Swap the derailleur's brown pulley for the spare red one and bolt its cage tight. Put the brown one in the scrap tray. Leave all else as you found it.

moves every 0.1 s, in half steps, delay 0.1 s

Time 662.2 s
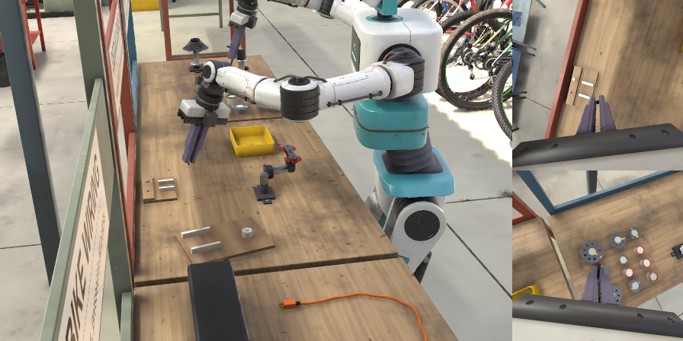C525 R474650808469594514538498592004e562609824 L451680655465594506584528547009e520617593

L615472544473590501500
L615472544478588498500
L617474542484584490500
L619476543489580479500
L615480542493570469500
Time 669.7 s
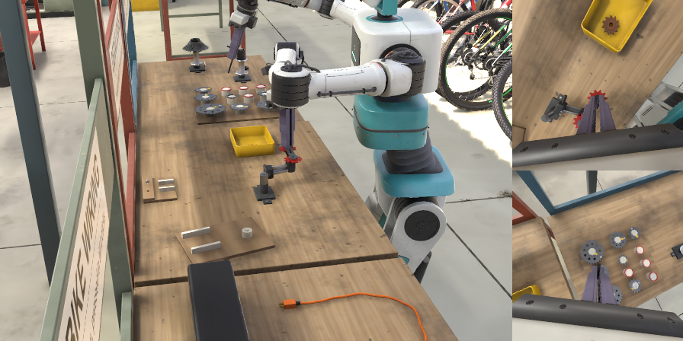C525 R474650808469594514538498592004e562609824 L517681677500600500573500569009e516613602

L500502500500616500500
L500502498500616500500
L500502498500618500500
L500502498500618500500
L500502500500616500500e500498502
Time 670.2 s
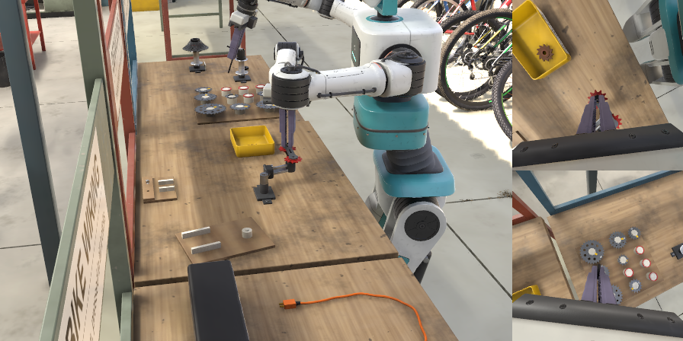C525 R474650808469594514538498592004e562609824 L517681677500600500594500466009e516614602

L500502500500616502500
L500502500500616502500
L500502500500616500500
L500502500500616500500
L500502500500616500500
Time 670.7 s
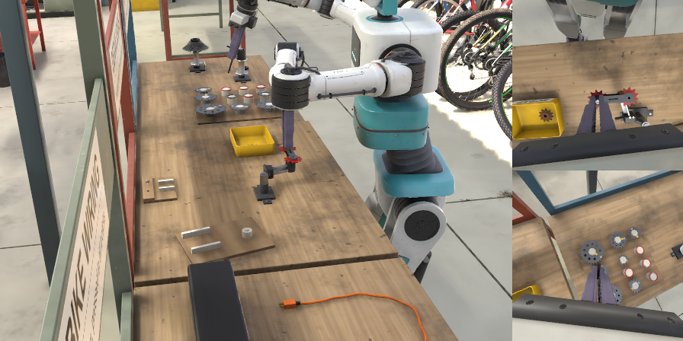C525 R474650808469594514538498592004e562609824 L517681677500600500512500401009e516614602

L500502500500618500500e500500500
L500502500500618500500
L500502500500616502500
L500502500500616502500
L500502500500608500510
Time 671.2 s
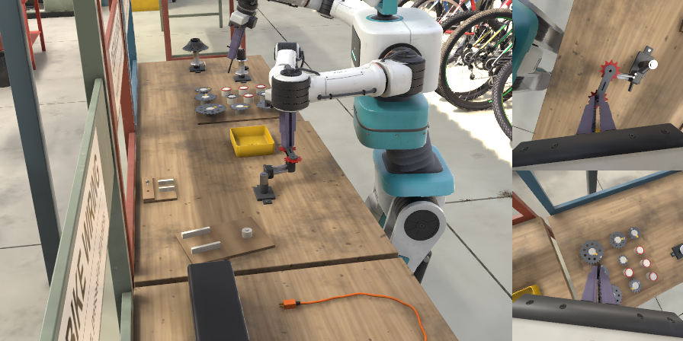C525 R474650808469594514538498592004e562609824 L517681677500600500417500444009e516615602

L500502500500568500507
hold
L500502500500504500500
L500500500500492500500
L500500500500450500500
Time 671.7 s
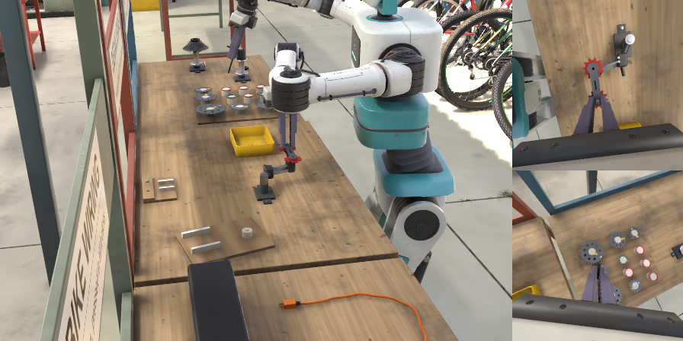C525 R474650808469594514538498592004e562609824 L517681677500600500402500482016e516616602

L500500500500406500500e500494500
L500500500500386500500
L500500502500382500500
L500500502500382500500e500492502
L500498500500382500500
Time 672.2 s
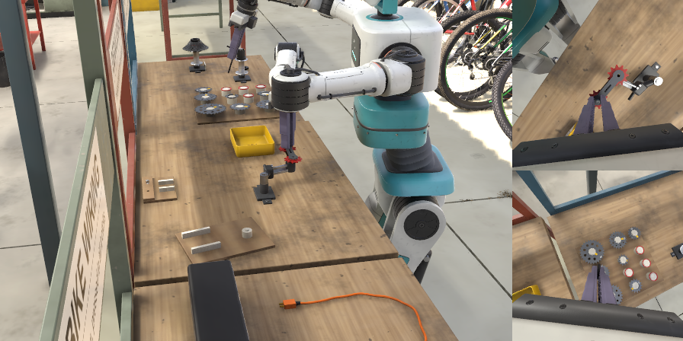C525 R474650808469594515538498592004e562609824 L517681677500600500454500411016e516615602

L500498500500382498500
L500498500500382498500
L500500500500380500500
L500500500500382500500
L500500500500382500500
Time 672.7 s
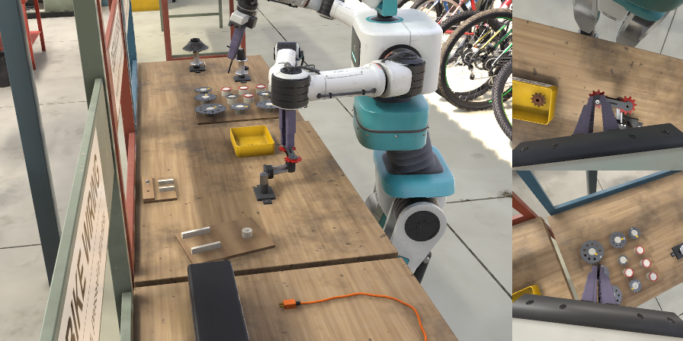C525 R474650808469594514538498592004e562610824 L517681677500600500560500420016e515614602

L500500500500382500500
L500500500500382500500e501490496
L500500500500382500500
L500500500500382500500
L500500500500382500500
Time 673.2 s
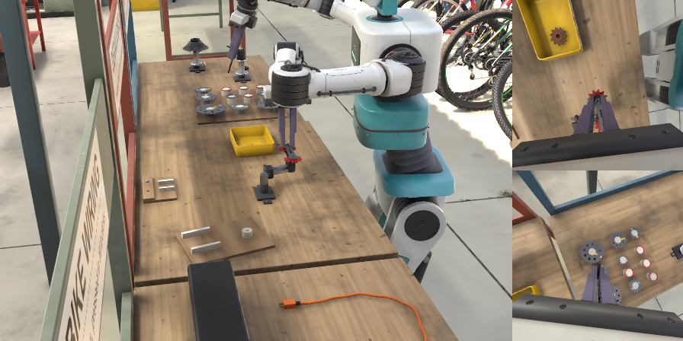C525 R474650808469594514538498592004e562609824 L517681677500600500598500519016e516612602

L500500500500382502500
L500500500500382502500
L500500500500382500500e501492496
L500500500500382500500
L500500500500382500500
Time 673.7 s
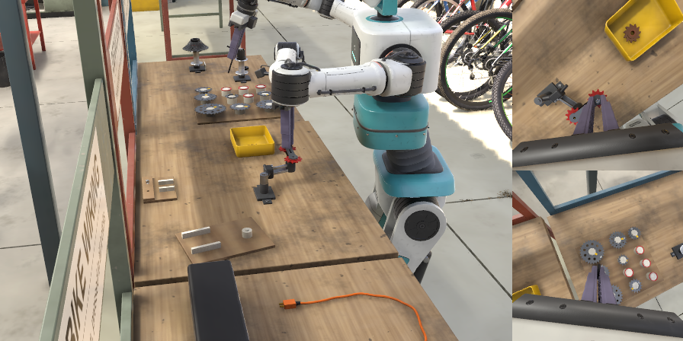C525 R474650808469594514538498592004e562609824 L517681677500600500526500597016e516612602

L500500500500382500500
L500500500500382500500
L500500500500390500485
L500500500500430500500e500494498
hold
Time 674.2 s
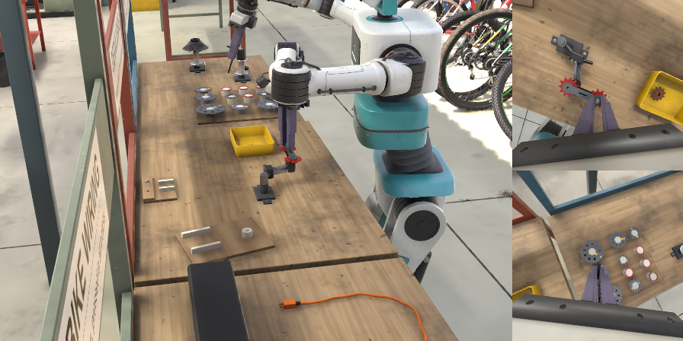C525 R474650808469594514538498592004e562609824 L517681677500600500430500571016e516611602

hold
L500500500500500500500
hold
hold
hold
L500500500500550500500
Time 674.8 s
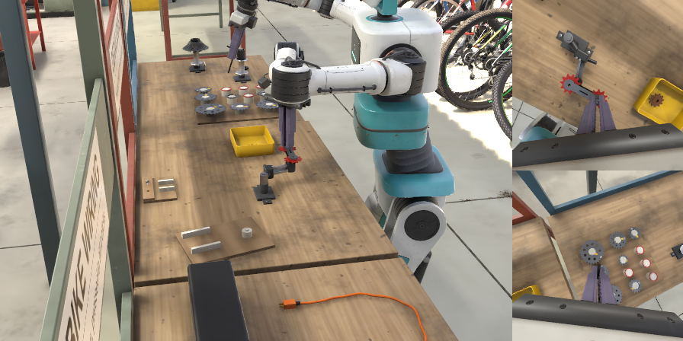C525 R474650808469594514538498592004e562609824 L517681677500600500426500568009e516610602

L500500500500600500500
L500500500500616500500
L500500500500618500500e500502500
L500500500500618500500
L500500500500618500500
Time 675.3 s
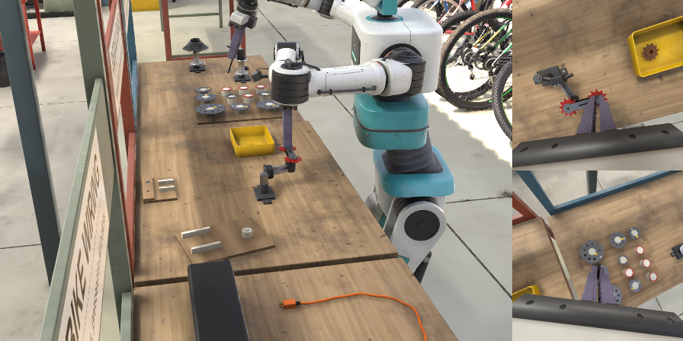C525 R474650808469594514538498592004e562609824 L517681677500600500510500600009e516611602

L500500500500618500500
L500500500500618500500
L500500500500618500500e500498500
L500500498500618500500
L500500498500618500500
